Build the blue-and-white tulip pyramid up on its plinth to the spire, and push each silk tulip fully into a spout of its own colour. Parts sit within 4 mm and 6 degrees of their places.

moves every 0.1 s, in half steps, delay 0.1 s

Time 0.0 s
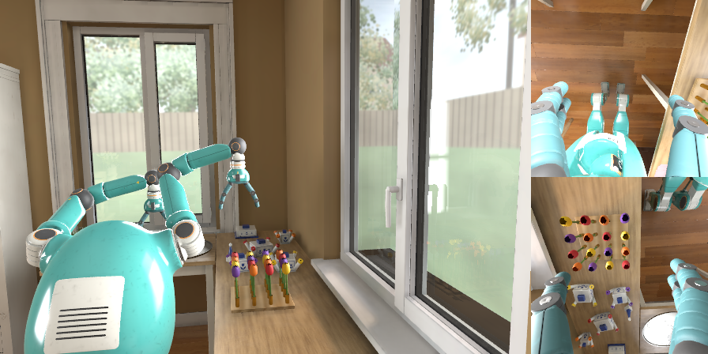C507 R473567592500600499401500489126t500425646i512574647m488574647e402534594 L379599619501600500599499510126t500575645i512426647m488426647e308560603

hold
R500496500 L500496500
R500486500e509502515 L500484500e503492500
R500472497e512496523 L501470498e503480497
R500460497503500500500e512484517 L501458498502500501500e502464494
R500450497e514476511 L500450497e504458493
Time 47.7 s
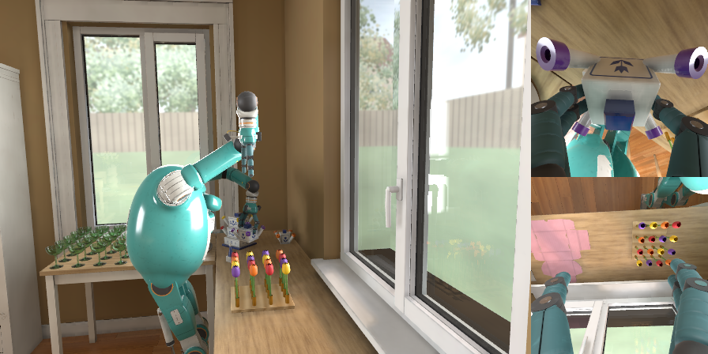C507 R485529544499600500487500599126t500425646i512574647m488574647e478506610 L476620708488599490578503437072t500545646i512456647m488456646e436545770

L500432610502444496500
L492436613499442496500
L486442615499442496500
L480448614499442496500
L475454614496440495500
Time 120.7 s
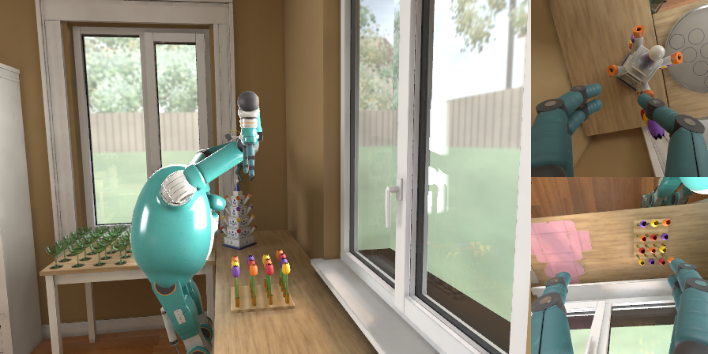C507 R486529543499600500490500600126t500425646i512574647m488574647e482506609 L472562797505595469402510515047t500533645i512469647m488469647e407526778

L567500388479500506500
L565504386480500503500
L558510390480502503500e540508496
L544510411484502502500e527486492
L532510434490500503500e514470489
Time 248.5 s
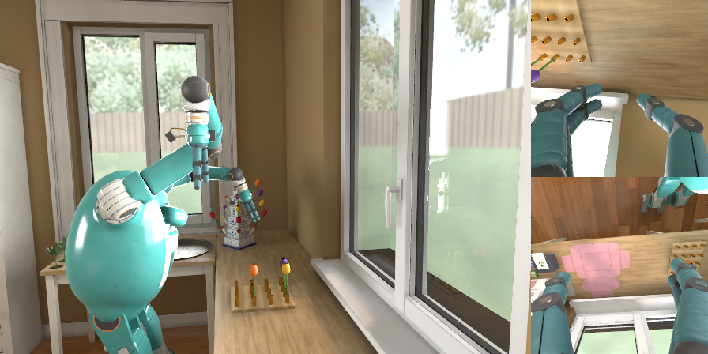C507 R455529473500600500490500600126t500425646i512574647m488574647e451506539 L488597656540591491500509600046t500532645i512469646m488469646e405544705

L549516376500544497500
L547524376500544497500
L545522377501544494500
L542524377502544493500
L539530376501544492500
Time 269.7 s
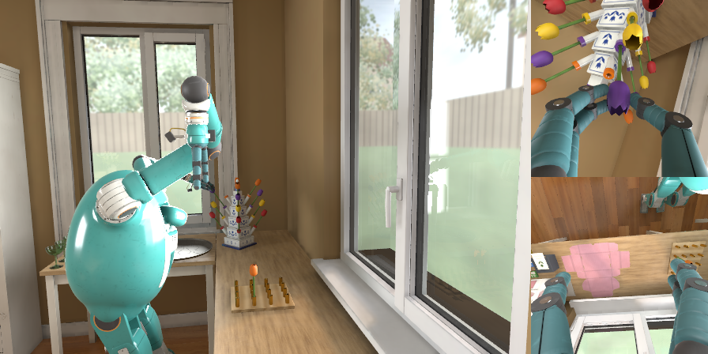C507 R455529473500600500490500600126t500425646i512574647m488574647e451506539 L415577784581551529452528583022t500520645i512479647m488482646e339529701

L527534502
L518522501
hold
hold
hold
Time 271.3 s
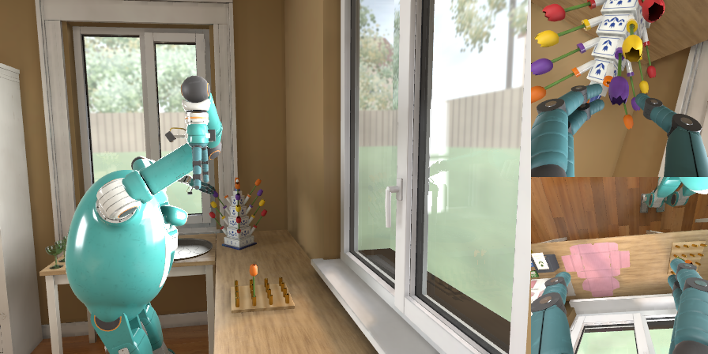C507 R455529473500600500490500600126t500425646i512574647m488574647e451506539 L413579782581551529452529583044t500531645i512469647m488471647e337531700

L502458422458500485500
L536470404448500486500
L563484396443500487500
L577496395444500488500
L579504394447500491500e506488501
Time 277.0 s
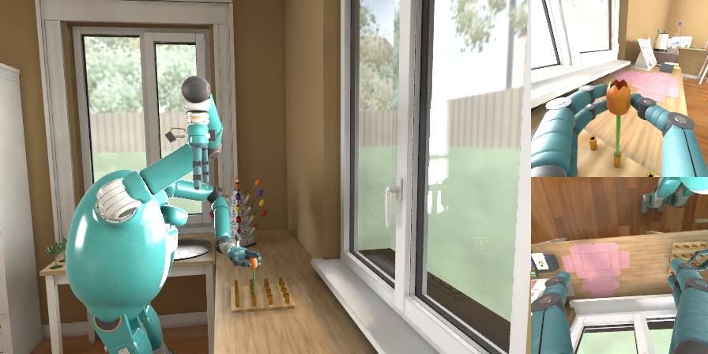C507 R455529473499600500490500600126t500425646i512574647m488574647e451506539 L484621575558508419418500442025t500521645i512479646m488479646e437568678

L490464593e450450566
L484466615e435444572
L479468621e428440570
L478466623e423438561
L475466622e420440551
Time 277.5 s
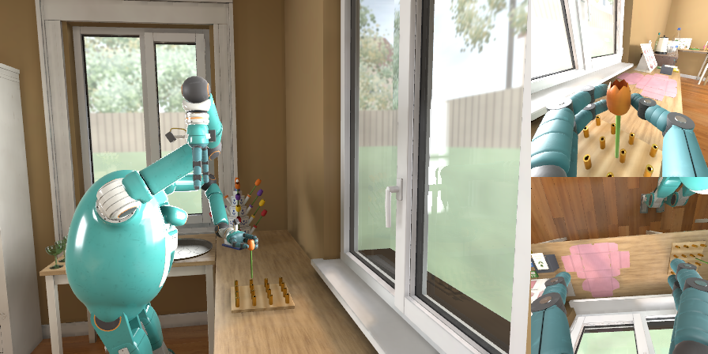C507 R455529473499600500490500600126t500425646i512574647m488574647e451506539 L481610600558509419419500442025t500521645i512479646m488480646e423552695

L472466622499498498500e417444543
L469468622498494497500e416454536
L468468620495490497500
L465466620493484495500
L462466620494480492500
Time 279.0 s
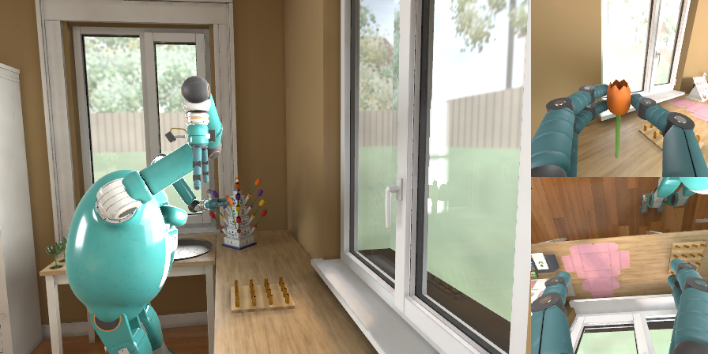C507 R455529473499600500490500600126t500425646i512574647m488574647e451506539 L451582700589485458457500410025t500521645i512480646m488480646e363527708

L448468611491468489500
L448468611488468489500
L447466609490468488500
L445466608490466488500
L445466608490466488500
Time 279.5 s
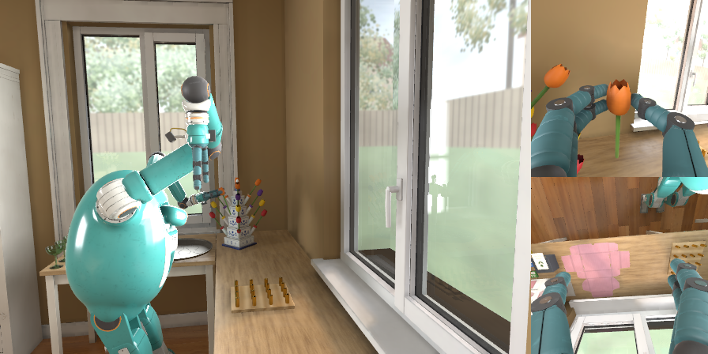C507 R455529473499600500490500600126t500425646i512574647m488574647e451506539 L436573732595473487485495401025t500521645i512480646m488480646e358525706

L444466606488464489500e506496501
L446466605487462487500
L446466605487460487500
L446464605489458486500
L452466600486456486500
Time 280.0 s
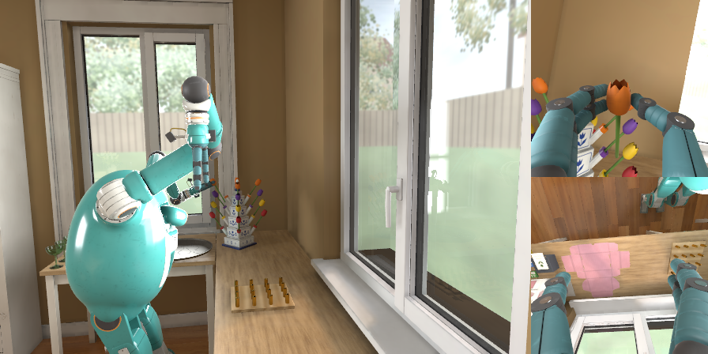C507 R455529473499600500490500600126t500425646i512574647m488574647e451506539 L421562762590463522518485403025t500521645i512480646m488480646e358524706

L463470588486458486500
L479476563488466489500
L494484538491474492500
L502492516495486497500
hold
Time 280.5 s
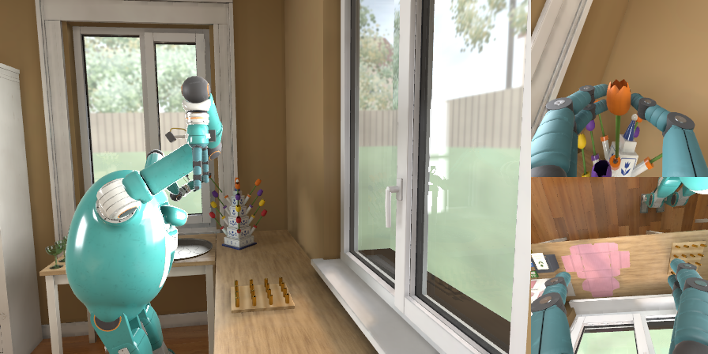C507 R455529473499600500490500600126t500425646i512574647m488574647e451506539 L411555783573458554546472416025t500521645i512480646m488480646e356522705

L500502500500498500500
hold
hold
L514510499
L527520499500500503500
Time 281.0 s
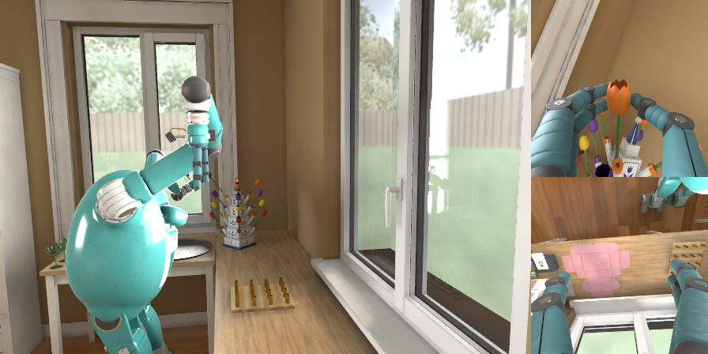C507 R455529473499600500490500600126t500425646i512574647m488574647e451506539 L411555784571458556549472417025t500521645i512480646m488480646e356522705

L528524500501500504500
L521522501
L517522499
L513518500
L507512499
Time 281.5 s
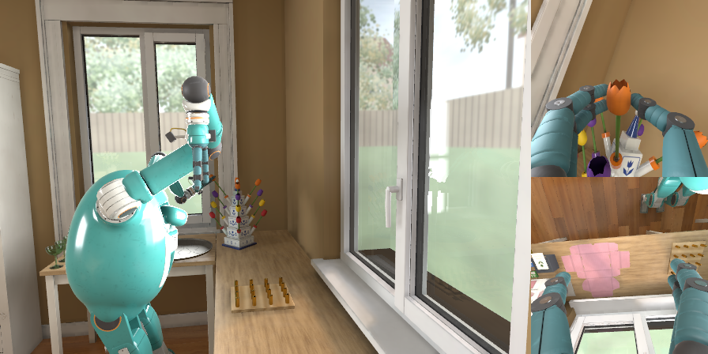C507 R455529473499600500490500600126t500425646i512574647m488574647e451506539 L418560783572459556549473417025t500521645i512480646m488480646e361526707

L503506500
hold
hold
L510514500
L518524501501498502500
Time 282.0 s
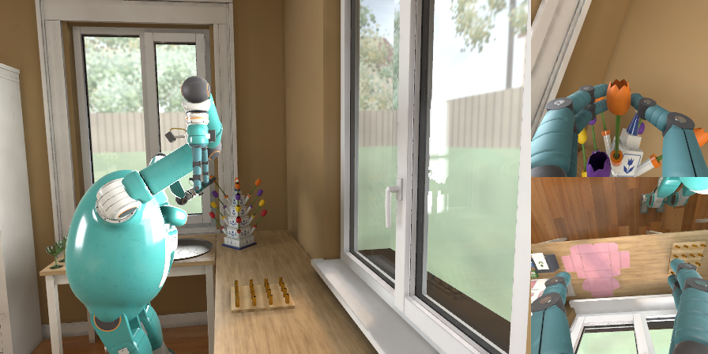C507 R455529473499600500490500600126t500425646i512574647m488574647e451506539 L418562784572459556549473417025t500521645i512480646m488480646e362527708

L523530500
L523530500
L521530501
L520526502
L513516500
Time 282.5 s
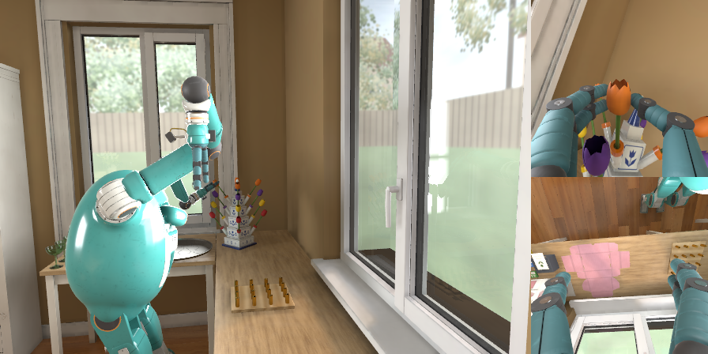C507 R455529473499600500490500600126t500425646i512574647m488574647e451506539 L423569784572459556550474417025t500521645i512480646m488480646e367531710

L507508499
hold
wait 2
Lt500489497i500510497m500510497
Lt500496499i500503499m500503499
L506504501t500501500i500499500m500499500
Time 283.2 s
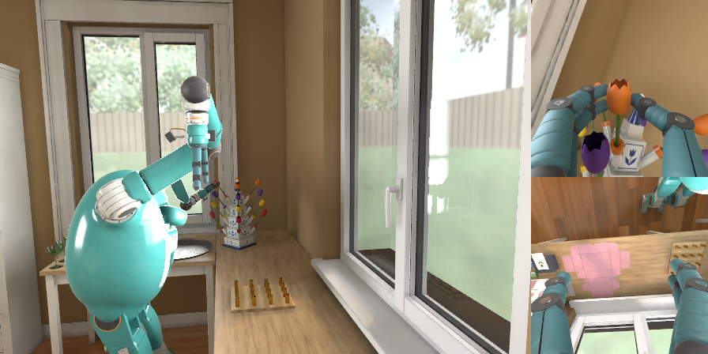C507 R455529473499600500490500600126t500425646i512574647m488574647e451506539 L424569784571458556550474417025t500522645i512479646m488480646e369533710

L503504500t500502500i500498500m500498500
L500502497t500503500i500497500m500497500
L488502492t500504500i500496500m500496500
L475502484i500495500m500496500
L456506471t500512500i500489500m500488500
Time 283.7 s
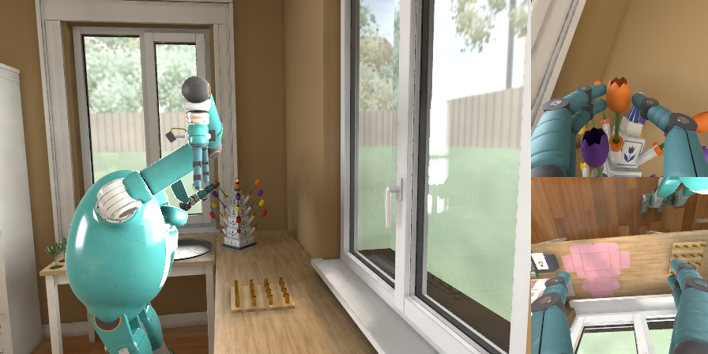C507 R455529473499600500490500600126t500425646i512574647m488574647e451506539 L423570782572459556550474417033t500526645i512475647m488476647e368532710

L441510458t500519500i500482500m500481500
L427514443501500502500t500526500i500476500m500475500
L423516436t500525500i500475500m500475500
L435512444
L455508459
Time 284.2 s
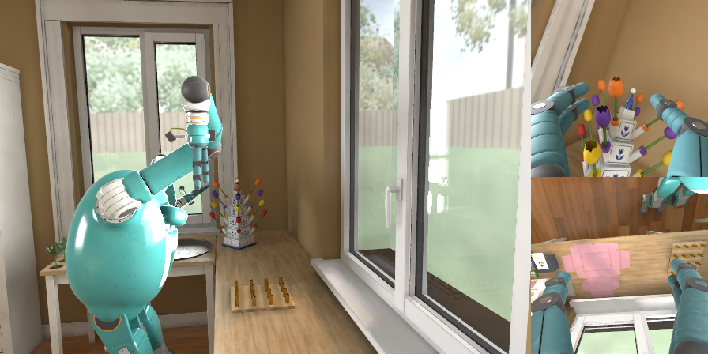C507 R455529473500600500490500600126t500425646i512574647m488574647e451506539 L405573768572460557551474418088t500554646i512448647m488448647e362528708

L477504480
hold
hold
hold
L518488493505502509500t500493500i500503500m500503500
L540474486512504521500t500485500i500511500m500511500e479460483
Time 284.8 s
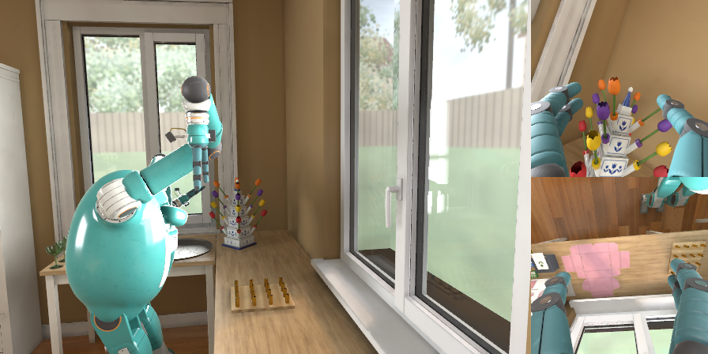C507 R455529473499600500490500600126t500425646i512574647m488574647e451506539 L400574765572459556550475417099t500559645i512443647m488443647e361527708

L557458478519508533500m500511500
L568452473525512544500t500492500i500511500m500511500
L577454472530514547500t500497500i500511500m500511500
L582462471536518548500t500498500i500511500m500512500
L584476471537520547500t500496500i500512500m500512500
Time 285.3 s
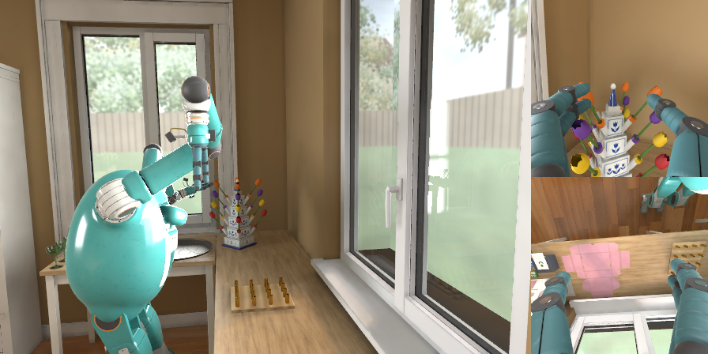C507 R455529473499600500490500600126t500425646i512574647m488574647e451506539 L417564758587475543546507412073t500545646i512455647m488456647e353513700

L586490473538522544500t500493500i500510500m500505500
L582504478534524539500t500490500i500505500m500505500
L574514484532522533500t500499500m500502500
L561518493524518524500t500494499i500506499m500508499
L546516499515512516500t500495500i500502500m500503500
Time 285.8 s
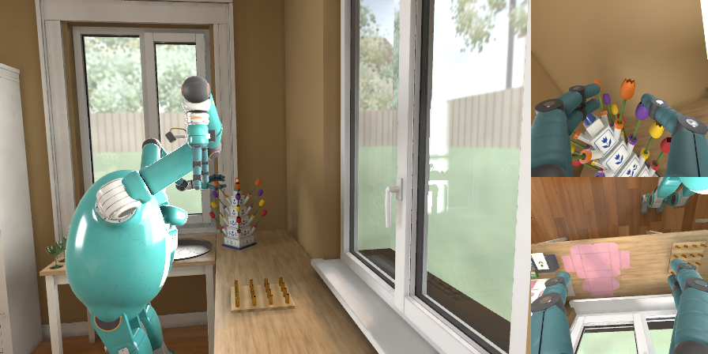C507 R455529473499600500490500600126t500425646i512574647m488574647e451506539 L439563751598501519516550415053t500537646i512467647m488466647e354508697

L525510503508506507500t500492499i500505499m500504499
Lt500498500i500499500m500499500
L500500500500500500500t500499500
hold
L503500500
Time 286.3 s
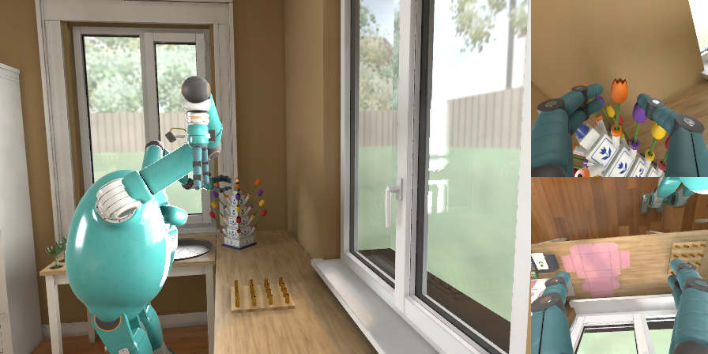C507 R455529473500600500490500600126t500425646i512574647m488574647e451506539 L446566751599507514507558419045t500532645i512470646m488470646e357510699

L518504503
L533508507
L539510510
L537510511
L532510511
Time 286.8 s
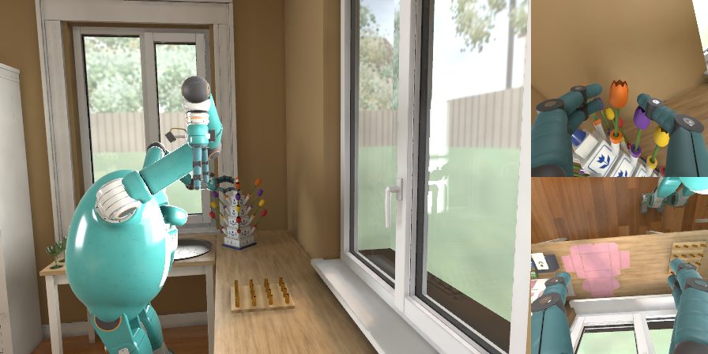C507 R455529473499600500490500600126t500425646i512574647m488574647e451506539 L452567752599507514507557418046t500532645i512470646m488469646e359513701

L526508507
L517504505
hold
hold
Lt500496500i500504500m500504500
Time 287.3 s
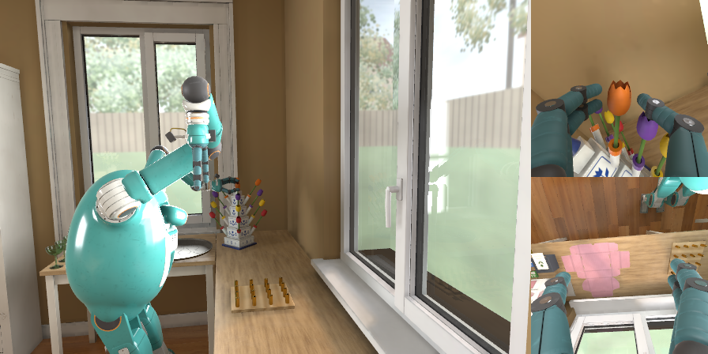C507 R455529473499600500490500600126t500425646i512574647m488574647e451506539 L458569754599507514507557418046t500532645i512470646m488469646e361517704

Li500505500m500505500
Lt500495500
Lt500496500i500505500m500505500
Lt500496500i500505500m500504500
Lt500496500i500505500m500504500
Lt500496500i500505500m500504500
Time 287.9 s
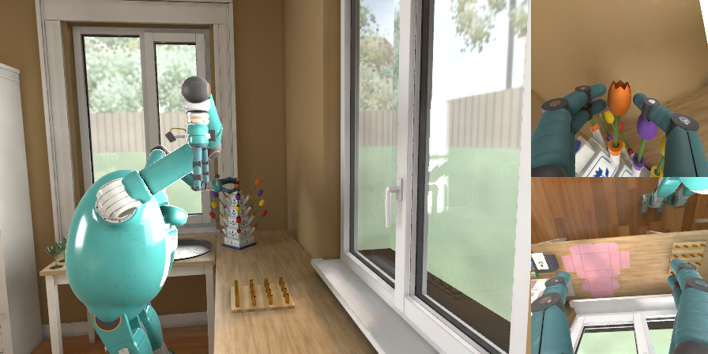C507 R455529473499600500490500600126t500425646i512574647m488574647e451506539 L457569754599507514507557418033t500526645i512476646m488476646e361517704

Lt500496500i500505500m500504500
Lt500501500i500501500m500499500
Lt500494499i500504499m500504499
Lt500488496i500508497m500508497
Lt500483494i500512496m500512496
Li500512496
Lt500484494i500513496m500512496
hold
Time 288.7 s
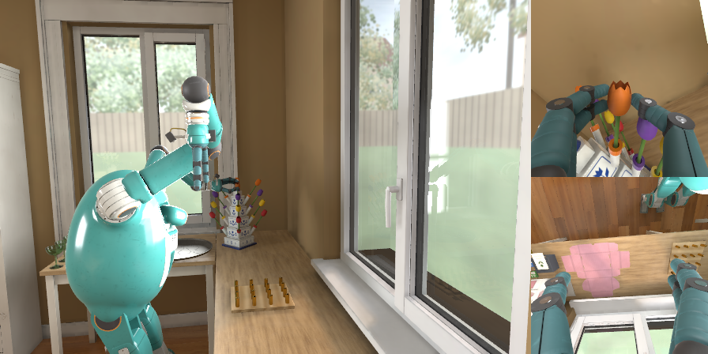C507 R455529473499600500490500600126t500425646i512574647m488574647e451506539 L457569754599507514507557418026t500522645i512480646m488479646e361517704

hold
L500500497
L499500496
hold
hold
hold
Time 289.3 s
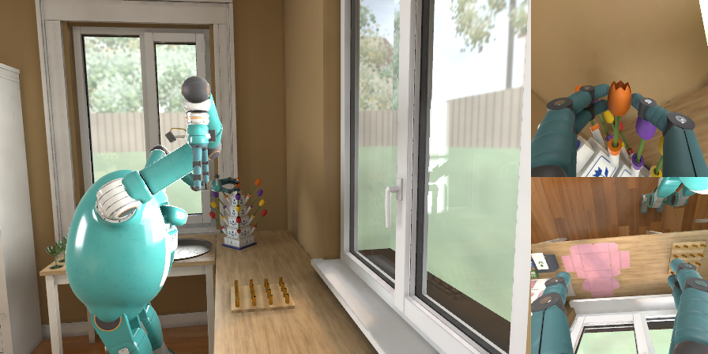C507 R455529473499600500490500600126t500425646i512574647m488574647e451506539 L457569754599507514507557418025t500522645i512480646m488479646e361516704

L500498497
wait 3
Lt500492497i500506498m500506498
Lt500499500i500501500m500501500
Lt500502500i500498500m500498500
Lt500503500i500497500m500497500
Lt500503500i500496500m500496500
Lt500508500i500491500m500492500
Lt500506500m500494500
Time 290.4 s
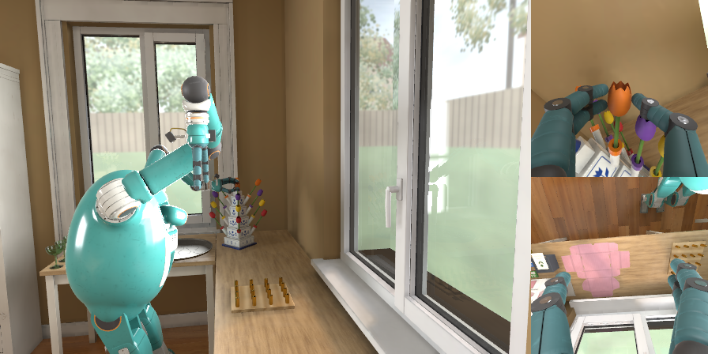C507 R455529473500600500490500600126t500425646i512574647m488574647e451506539 L457569753599507514507557418032t500525645i512477646m488476646e361516704

Lt500505500m500495500
hold
hold
L495498497
L483494495
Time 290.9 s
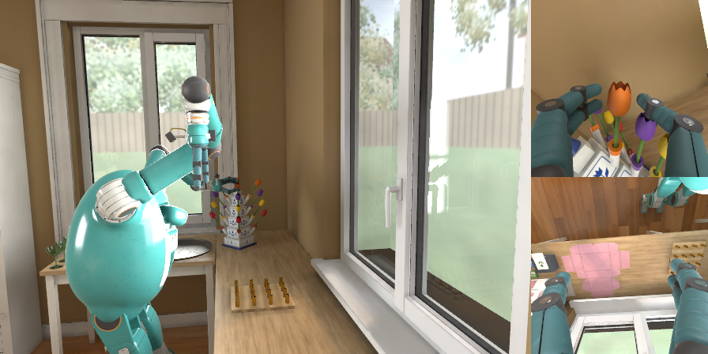C507 R455529473499600500490500600126t500425646i512574647m488574647e451506539 L457569753599507514507557418045t500531645i512469647m488470646e361516704

L470490491t500509500i500492500m500491500
L456486487t500517500i500483500m500483500
L436492487t500525500i500476500m500476500
L413506493t500521500i500479500m500479500
L396520498
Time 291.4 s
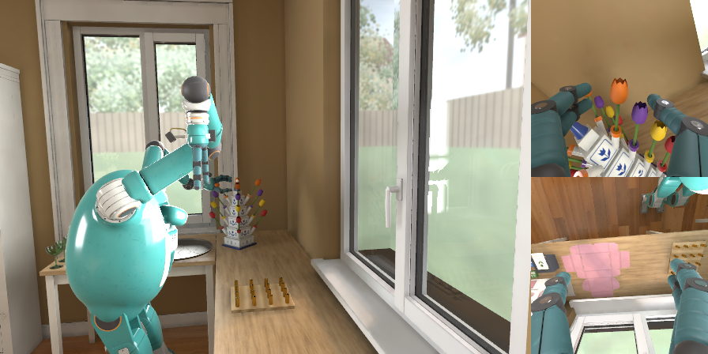C507 R455529473499600500490500600126t500425646i512574647m488574647e451506539 L445566751599507514508557418081t500550646i512452647m488452647e357510700

L390530506
L389540512
L390544513
L395544512
L405540512
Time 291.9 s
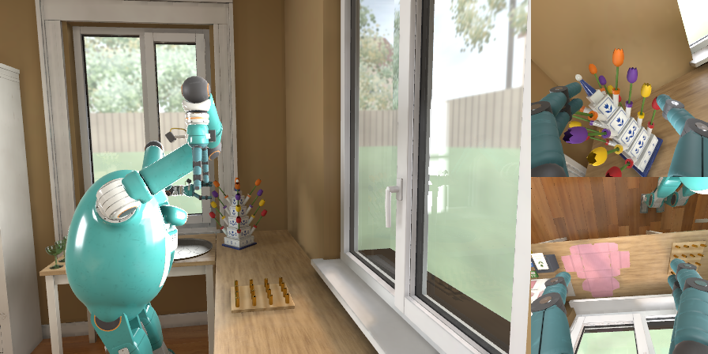C507 R455529473499600500490500600126t500425646i512574647m488574647e451506539 L414576753599507514507557418099t500559645i512443647m488443646e356511700

L422532511
L442522508
L467514503
L487506500
hold
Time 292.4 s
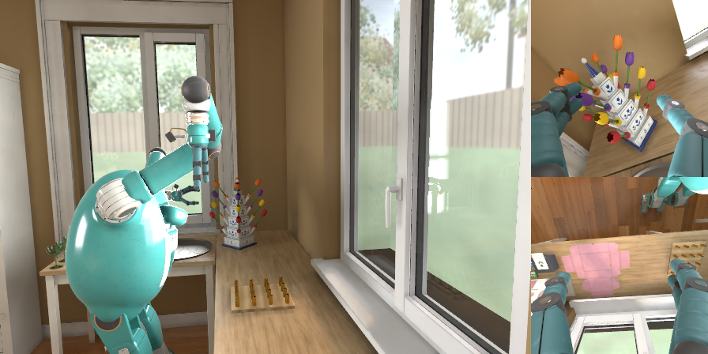C507 R455529473500600500490500600126t500425646i512574647m488574647e451506539 L398582755599507514507557418099t500559645i512443647m488442646e359519705

hold
hold
hold
hold
hold
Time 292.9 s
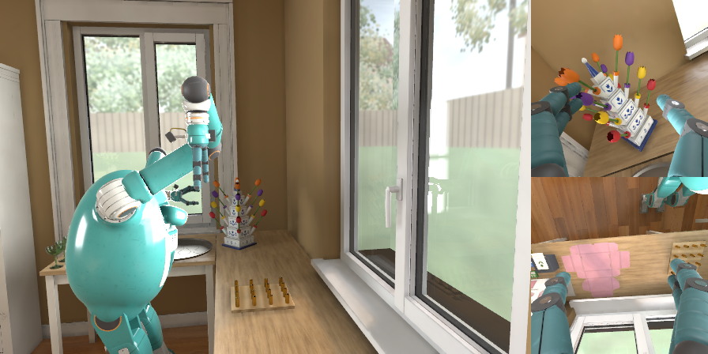C507 R455529473499600500490500600126t500425646i512574647m488574647e451506539 L398582755599507514508557418099t500559645i512443647m488442646e359519705

hold
hold
hold
hold
hold
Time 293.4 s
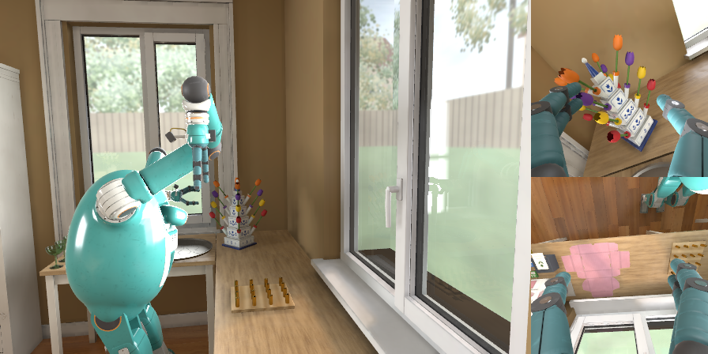C507 R455529473499600500490500600126t500425646i512574647m488574647e451506539 L398582755599507514508557418099t500559645i512443647m488442646e359519705

done
